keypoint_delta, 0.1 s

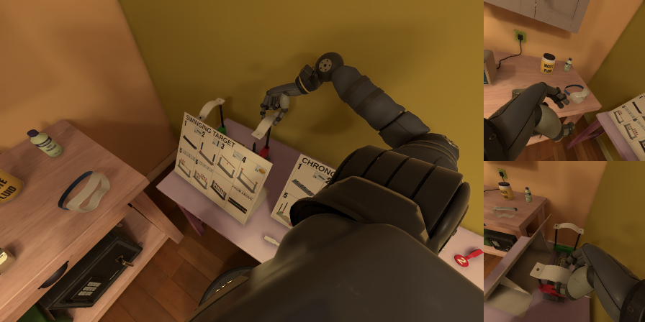R 93 447 495, -28 89 -37, -76 3 65, 18, tips 15 23 124, 15 69 125, 6 45 63, -10 43 56, -22 42 51. L -497 432 3, 48 58 66, 82 -1 -58, 38, tips 15 -20 124, 24 -73 126, 6 -73 125, -10 -40 66, -21 -39 59. Base. Head -40 54. Camera 709, 0 81 58, 100 0 0

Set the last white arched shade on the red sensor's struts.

R487508503495501508514499484t501509499i501490498r500499500l501499501 L500500500504500497496500502t500501500i500500500m500500500r500500500l500500500 B500500500
